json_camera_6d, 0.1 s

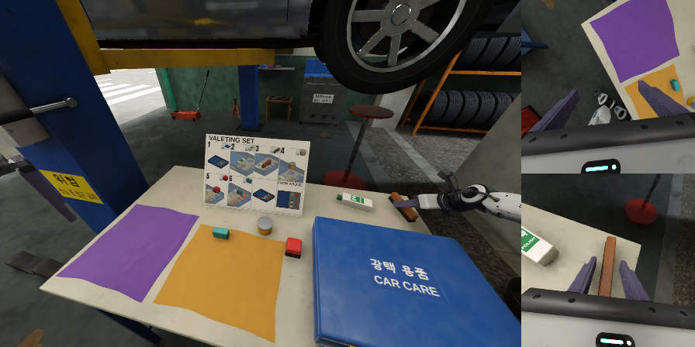R 589 126 712, 0 23 97, 100 -1 0, 50. L -417 117 296, 0 80 60, 53 -51 68, 128. Base. Camera 559, 0 -80 -59
{"right": {"position": [0.589, 0.126, 0.712], "rotation": [-0.007, -0.972, 0.234, 1.000, -0.007, 0.003], "gripper": 0.050}, "left": {"position": [-0.417, 0.117, 0.296], "rotation": [-0.846, -0.315, 0.430, 0.533, -0.505, 0.679], "gripper": 0.128}, "base": [0.000, 0.000, 0.000]}

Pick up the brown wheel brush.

{"right": {"position": [0.589, 0.126, 0.711], "rotation": [-0.008, -0.972, 0.234, 1.000, -0.008, 0.003], "gripper": 0.010}, "left": {"position": [-0.417, 0.117, 0.295], "rotation": [-0.846, -0.315, 0.430, 0.533, -0.505, 0.679], "gripper": 0.128}, "base": [0.000, 0.000, 0.000]}
